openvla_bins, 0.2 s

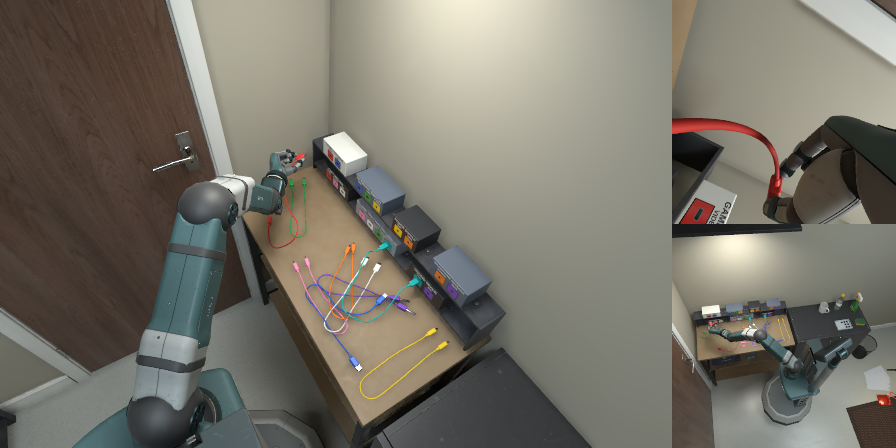R -118 -211 1178, 71 -39 59, -65 -68 33, 5, tips 12 32 123, 18 60 125, 7 45 62. Base. Camera 977, 3 -65 -76

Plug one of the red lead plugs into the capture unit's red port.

135 141 164 106 125 132 0 129 128 128 128 128 128 128 128 128 128 128 128
